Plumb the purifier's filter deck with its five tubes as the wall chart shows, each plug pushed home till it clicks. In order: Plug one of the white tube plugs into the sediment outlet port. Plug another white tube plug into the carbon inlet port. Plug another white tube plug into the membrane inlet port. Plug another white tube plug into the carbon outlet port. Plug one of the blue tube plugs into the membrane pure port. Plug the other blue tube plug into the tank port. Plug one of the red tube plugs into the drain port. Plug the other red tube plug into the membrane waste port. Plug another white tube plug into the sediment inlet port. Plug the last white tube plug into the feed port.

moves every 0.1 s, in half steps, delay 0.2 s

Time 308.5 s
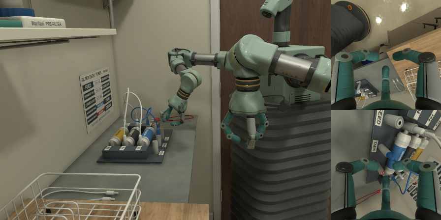C515 R498604572450585514421448531033t500475633i521512633m479512633e518533630 L553575425500600501494501400032t500524633i521487632m479487633e616536399

R496474543525458495500
R495474545527456496500
R496474547528456494500
R495474549528456494500
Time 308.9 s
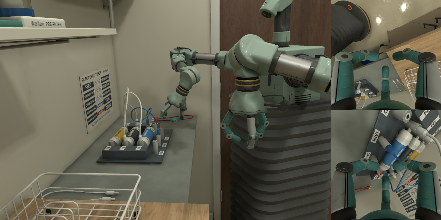C515 R498600577449585514415448509033t500475633i521512633m479512633e520532635 L553575425500600501494501400032t500524633i521487632m479487633e616536399

R494474551528456494500
R493476553525456495500
R494478555525456495500
R493478557528456494500
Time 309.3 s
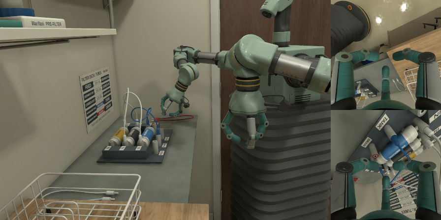C515 R497597584449585514415451481033t500475633i521512633m479512633e525532644 L553575425500600501494501400032t500524633i521487632m479487633e616536399

R494480560528456494500
R494480560528456494500
R493482562528456494500
R492484563528456494500
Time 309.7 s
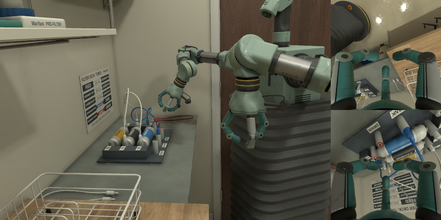C515 R495594593448584514421459455033t500475633i521512633m479512633e532532653 L553575425500600501494501400032t500524633i521487632m479487633e616536399

R491486565528456494500
R491486565527456496500
R492488568527456496500
R492490568527456496500
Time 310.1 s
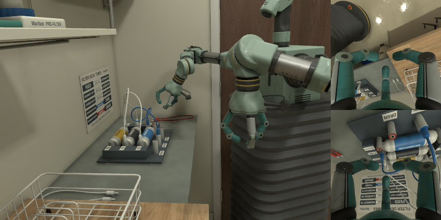C515 R494592603448584514433470432033t500475633i521512633m479512633e540534662 L553575425500600501494501400032t500524633i521487632m479487633e615536399

R491492570528456494500
R491492570528456494500
R490494571530456495500
R493496571530456495500
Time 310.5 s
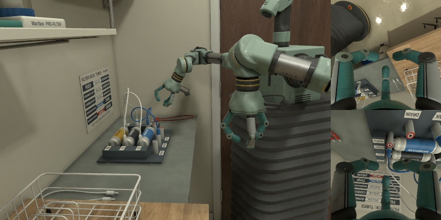C515 R492590613447584514451483415033t500475633i521512633m479512633e549536669 L553575425500600501494501400032t500524633i521487632m479487633e615536400

R492498572530456495500
R492500572528456494500
R492502572528456494500
R491504574528456494500
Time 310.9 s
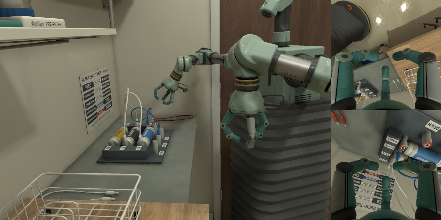C515 R491590624447583514472498404033t500475633i521512633m479512633e559539675 L553575425500600501494501400032t500524633i521487632m479487633e615536400

R490506573529456497500
R490508573529456497500
R492510572530458495500
R492512572530458495500
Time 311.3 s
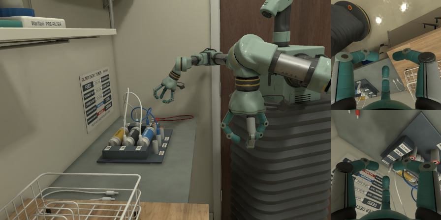C515 R489591636446583514495513401033t500475633i521512633m479512633e568541679 L553575425500600501494501400032t500524633i521487632m479487633e615536400

R492514572530456495500
R490516571528456494500
R490518571528456494500
R491520570530456495500
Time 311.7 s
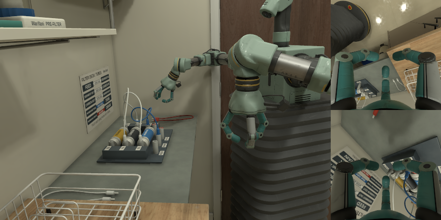C515 R487594647446583514519528406033t500475633i521512633m479512633e575542682 L553575425500600501494501400032t500524633i521487632m479487633e615536400

R491524570530456495500
R492526568530458495500
R492530568530458495500
R491532565530458495500
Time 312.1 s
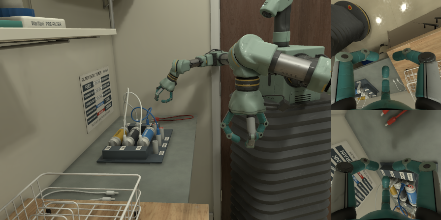C515 R486597658445583513541540418033t500475633i521512633m479512633e580542683 L553575426500600501494501400032t500524633i521487632m479487633e615536400

R491536563530456495500
R491540561530456495500
R491542561530456495500e500508500 Le498500499
R491546556530458495500
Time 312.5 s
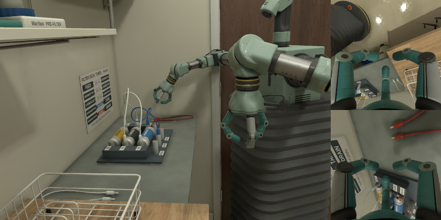C515 R484603668445582514559550437033t500475633i521512633m479512633e582543684 L553575426500600501494501400032t500524633i521487632m479487633e615536400

R491550554529458497500
R492556547529458497500
R492560543527460496500
R490566537522468496500
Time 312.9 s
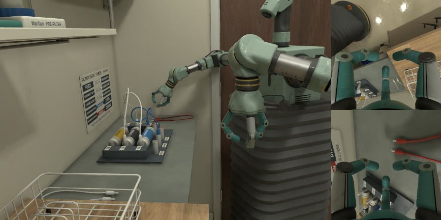C515 R482611677444582513573556460033t500475633i521512633m479512633e582544684 L553575426500600501494501400032t500524633i521487632m479487633e615536400

R488570532514480498500
R490568524509490500500
R493560514
R496540507
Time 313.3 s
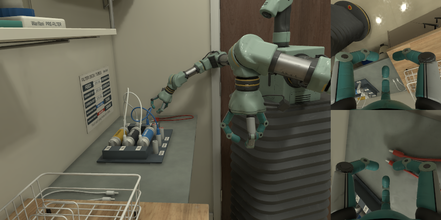C515 R480622683444582513579558479033t500475633i521512633m479512633e578544683 L553575426500600501494501400032t500524633i521487632m479487633e615536400

hold
R502506501500500500500
hold
hold
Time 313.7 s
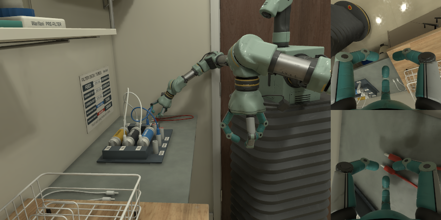C515 R479628684443581514579558481033t500475633i521512633m479512633e574545682 L553575426501600501494501400032t500524633i521487632m479487633e615536400

R501496498
R500498496t500504500i496498500m503498500
R495504484t500504499i496498498m504498498
R489514472500498500500t500503500i497499500m503498500
R489522472t500503498i496498497m505497497
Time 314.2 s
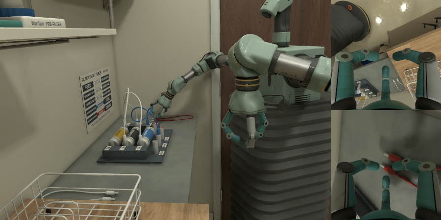C515 R479629684444581514579558481030t500477633i520511633m480512633e574545681 L553575426500600501494501400032t500524633i521487632m479487633e615536400

R493528478t500501500i500500501m501500500
R497530485t500502499i496498498m504497498
R500528487t500499501i501501501m498501501e473500491
R503518486i501501501
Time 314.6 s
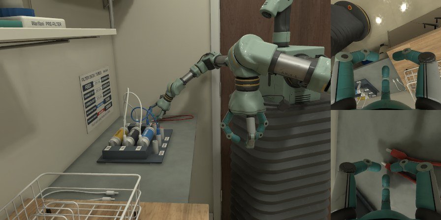C515 R477632680444581513579558482023t500480632i517510632m484510631e570545680 L553575426501600501494501400032t500524633i521487632m479487633e615536400

R503506486t500495501i505503502m494503502
R503492490m496503501
R504480497i503502500
R506468505m499501500
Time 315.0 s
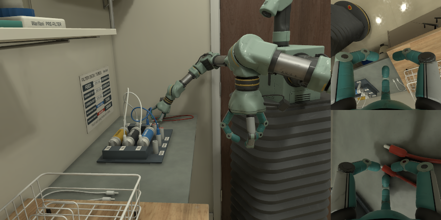C515 R477636678443581513579558481028t500477633i519511633m481511633e567546679 L553575426500600501494501400032t500524633i521487632m479487633e615536400

R510460512
R514460516
R514464516
R512476513
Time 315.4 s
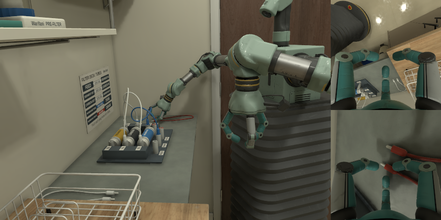C515 R478631679443581513579558481032t500475633i521512632m479512633e569545680 L553575426501600501494501400032t500524633i521487632m479487633e615536399

hold
hold
hold
hold
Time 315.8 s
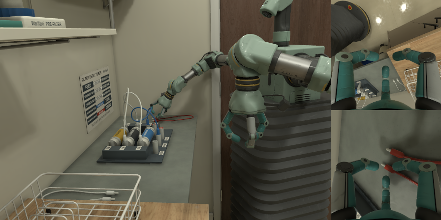C515 R479628681444581513579558482032t500475633i521512632m479512633e573544681 L553575426500600501494501400032t500524633i521487632m479487633e615536399

hold
hold
hold
R503494499
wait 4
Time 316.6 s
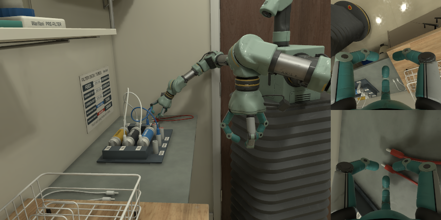C515 R479628681444581513579558481032t500475633i521512632m479512633e573544681 L553575426500600501494501400032t500524633i521487632m479487633e615536400

R496508494500498500500t500502499i499499499m502499499
R492520489500496500500t500506498i494496497m506496497
R491532487500494500500t500502499i499499499m502499499
R493536487500492500500t500505498i494497497m506496497
R497534492t500500501i500500502m499500502
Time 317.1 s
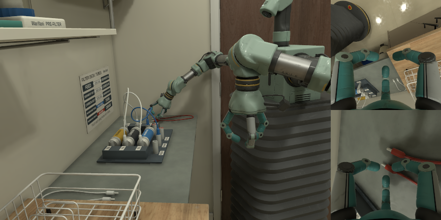C515 R478629680443581512580558482025t500479632i518510631m483510631e572544681 L553575426500600501494501400032t500524633i521487632m479487633e615536400

R500528496t500502499i496498499m504498498
R501518498t500498501i502501502m498501502
R501512498t500499501m499501501
R503506499t500502500i498499500m502499500
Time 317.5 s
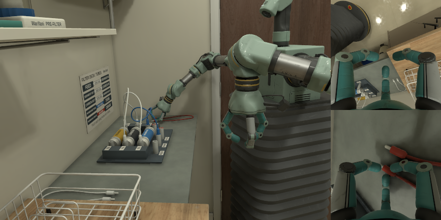C515 R477635679443582511580558485020t500481631i516509631m485509631e568545680 L553575426501600501494501400032t500524633i521487632m479487633e615536400

Rt500502501i499499501m500500501
R503502499t500504499i495498498m505497498
Rt500507496i490495494m510495494
Rt500507496i490495494m510495494
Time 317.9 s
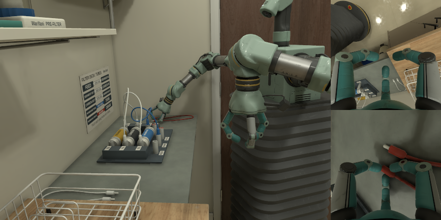C515 R477636679443581511580558485020t500482632i516508632m485508632e567546679 L553575425500600501494501400032t500524633i521487632m479487633e615536399

Rt500508495i487494492m513493491
Rt500506498
Rm514494490
Rt500502500i487497491
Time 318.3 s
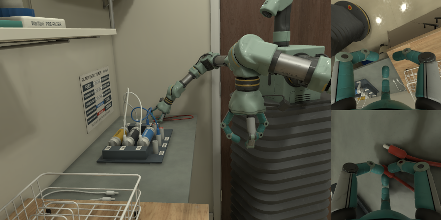C515 R477636679443581511580558485011t500489627i513505631m486506631e567546679 L553575425500600501494501400032t500524633i521487632m479487633e615536400

Rt500501501
Rt500501502m515494489
R502498501i486497490m515494488
R502496501
R502490501
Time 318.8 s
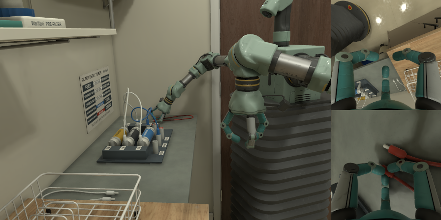C515 R477636679443581511580558485011t500489627i513505631m487506632e567546679 L553575425500600501494501400032t500524633i521487632m479487633e615536400

R502484501
R503476499t500500502i485498489
R503470499m516494487
R503466499m516495487
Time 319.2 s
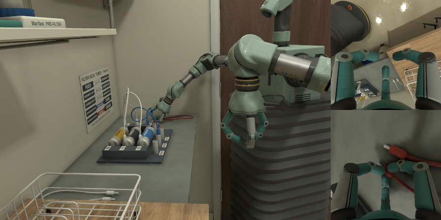C515 R477636679443582511580558485011t500489628i513505631m487506632e568546679 L553575426501600501494501400032t500524633i521487632m479487633e615536400

R503470499i485499489
hold
Rt500500501
R501494498m517495486
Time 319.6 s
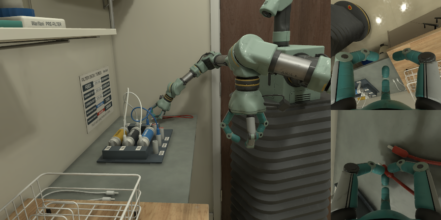C515 R477631679443581511580558485011t500489629i513505631m486506632e570545680 L553575426500600501494501400032t500524633i521487632m479487633e615536399

Ri484499489
Rt500500502
hold
hold
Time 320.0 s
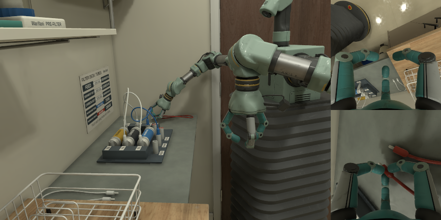C515 R477631679443582511580558485011t500488629i513505631m486506631e571545680 L553575426500600501494501400032t500524633i521487632m479487633e615536399

Rm516495487
Rt500501500
hold
Rm517495486
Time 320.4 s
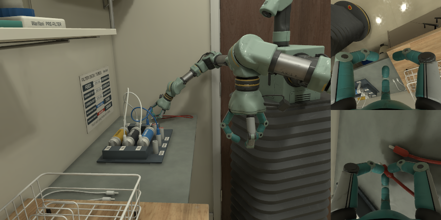C515 R477631679443582511580558485012t500487631i513506631m486506632e571545680 L553575426500600501494501400032t500524633i521487632m479487633e615536400

R500494500
R487480498
R470460498
R461444489510490498500
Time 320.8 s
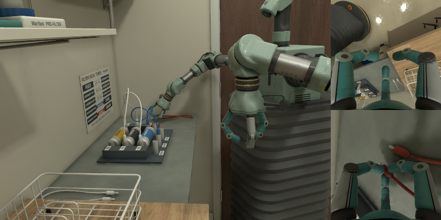C515 R477630679443582511580558485012t500487631i513506631m486506632e570545680 L553575426500600501494501400032t500524633i521487632m479487633e615536399

R465438480521478495500m517496486
R478440469529468492500t500500501
R489442461533464492500
R499448454533462492500
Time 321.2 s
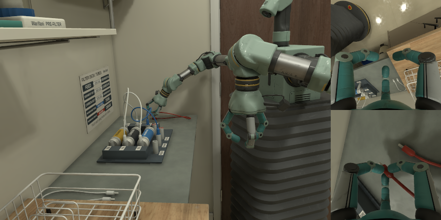C515 R472623677444582512582557493012t500487631i513506631m486506631e569544680 L553575426501600501494501400032t500524633i521487632m479487633e615536399

R505452451535462493500
R510458445536462491500i484499489
R514460442534462490500
R517464437534460490500
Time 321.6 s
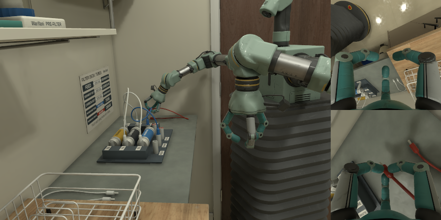C515 R471615671444582515583552520012t500487631i513506631m486506631e568543680 L553575426500600501494501400032t500524633i521487632m479487633e615536399

R519468436535460489500
R523470433535460489500
R524472431533462488500
R527474430533462488500t500501499
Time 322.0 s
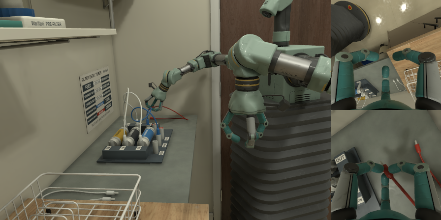C515 R473610661445582519578542546013t500486632i512508631m486506631e567543679 L553575426501600501494501400032t500524633i521487632m479487633e615536399

R527478429533462488500i486496489m518498486e469490486 Le495500502
R530480428533462488500i486496490e465488485 Le495500502
R531482426534462486500t500501500m518498487e461486480 Le495500502
R531484426532462485500i486495490e457488478 Le495500502
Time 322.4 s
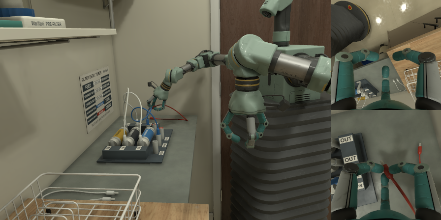C515 R477607650447582522569526568013t500486631i512509630m486505631e564542678 L553575426501600501494501400032t500524633i521487632m479487633e615536399

R531486426532462485500m518499487e453488474 Le495500502
R531488426532462485500
R531488426532462485500
R531490426533460483500i487494490
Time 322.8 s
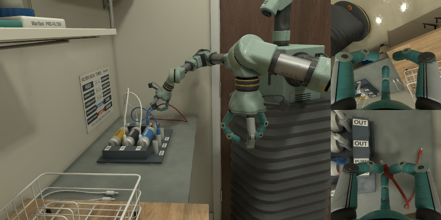C515 R481605639448581526554508584013t500486631i512509630m486505631e559540675 L553575426501600501494501400032t500524633i521487632m479487633e615536399

R531492426533462483500
R531494426533462483500m519499486
R530496428531462482500e434482448
R529496430531462482500e432478440
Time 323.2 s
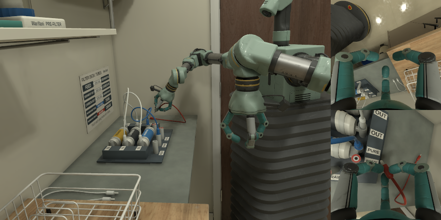C515 R486604627449581529535488593013t500486631i512509630m486505631e551538670 L553575425501600501494501400032t500524633i521487632m479487633e616536399

R528498431531462482500m518499487e433474439
R527498433532462481500m518500487e433478434
R525500434532462481500i486494490e432476427
R523502438531462480500
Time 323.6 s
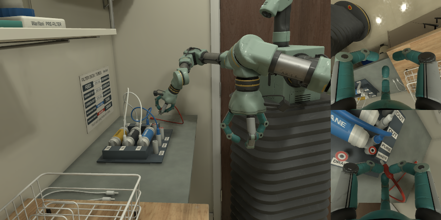C515 R490603615450580533511468594013t500486631i513509630m487505631e538534660 L553575425501600501494501400032t500524633i521487632m479487633e615536400

R522504439531462480500
R518504442531462480500
R517506446531462480500
R509506451529464479500t500502499
